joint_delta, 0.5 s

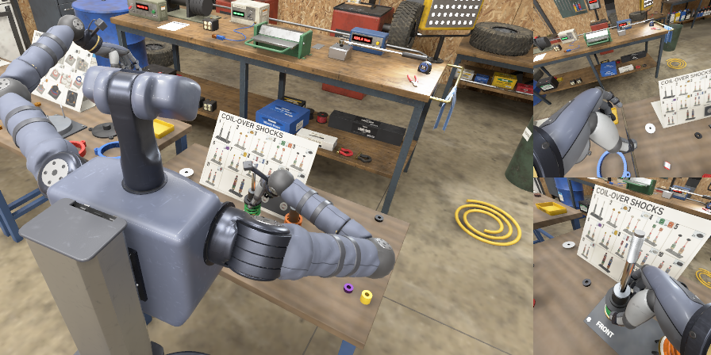R joints 54 42 -68 121 42 -61 75, 486 -32 904, -8 45 -89, 99 17 0, 33, tips 14 13 124, 15 79 125, 6 45 63, -10 43 56, -22 42 51. L joints 128 68 -113 62 124 -72 1, 580 482 1182, 0 -45 -89, -100 1 0, 47, tips 15 -4 124, 15 -89 125, 6 -43 74, -10 -40 66, -21 -39 59. Torso joints 671. Base. Camera -372 -400 1687, 75 29 -60, 39 -92 5

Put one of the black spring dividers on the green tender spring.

R496499499498495503500509t500493500i500508500m500500501r500500501l500500500 L500500500500500500500501t500501500i500500500m500500501r500500499l500500500 B500500500
